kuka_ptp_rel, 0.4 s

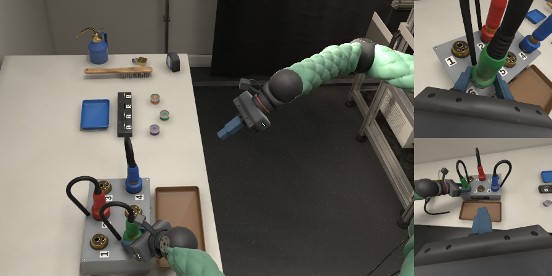R joints 82 0 -75 102 -123 63 35, 628 431 311, 29 71 -64, 93 -38 0, 0. L joints 89 102 -105 115 -130 32 43, 634 730 100, 76 10 -64, 14 -99 0, 49. Torso joints 651. Camera 45 1106 1183, 49 -51 -71, -67 -74 8

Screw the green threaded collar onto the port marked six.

R: PTP_REL {A1 0.03, A2 0.07, A3 0.03, A4 0.20, A5 -0.06, A6 0.07, A7 0.09}
L: PTP_REL {A1 -5.52, A2 0.31, A3 4.88, A4 -4.33, A5 32.64, A6 -6.83, A7 -40.23}
L: GRIP(39.1)
